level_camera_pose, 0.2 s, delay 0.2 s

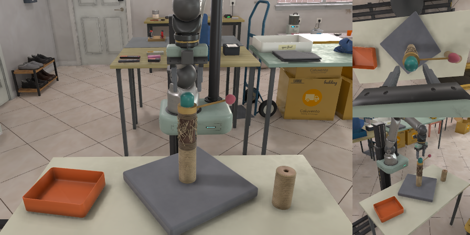R 27 284 846, 0 100 0, 100 0 -1, 58. Base. Camera 641, -1 41 91, 100 2 0
R507571462500600500600500499058 B500500500

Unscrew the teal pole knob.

R507581462
